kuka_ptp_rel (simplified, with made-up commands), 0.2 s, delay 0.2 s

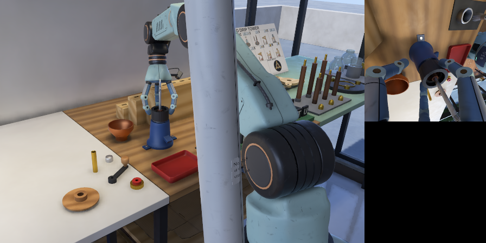R joints 17 46 53 8 90 -167, 535 -142 118, -28 17 -94, -81 49 33, 66, tips 0 -47 146, 36 20 150, -33 14 149. Torso joints 190. Base. Camera -306 468 552, 69 -59 -42, -64 -77 3

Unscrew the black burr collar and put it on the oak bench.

PTP_REL {A1 2.55, A2 -2.86, A3 5.89, A4 5.09, A5 -4.65, A6 13.66}
GRIP(86.2)
SET_thumb({thumb_x 0.0, thumb_y -7.4, thumb_z 0.0})
SET_index({index_x 9.7, index_y 6.2, index_z -2.9})
SET_middle({middle_x -9.3, middle_y 7.6, middle_z -2.4})
